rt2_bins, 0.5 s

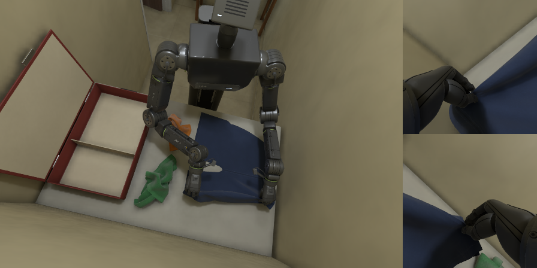R 559 -75 122, 36 -4 -93, 93 -10 36, 0, tips 15 33 104, 19 46 105, 7 43 106, -10 39 102, -23 40 92. L 587 260 74, 26 -2 -96, -96 6 -26, 1, tips 12 -29 105, 18 -42 105, 2 -42 107, -11 -39 102, -23 -40 92. Base. Camera 633 -142 1097, -35 9 -93, -1 99 10

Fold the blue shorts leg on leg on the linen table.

0 116 130 136 129 120 128 255 128 128 128 128 128 128 128 128 128 128 128 128 128 128 128 125 129 130 129 123 126 255 128 128 128 128 128 128 128 128 128 128 128 128 128 128 128 128 128 128
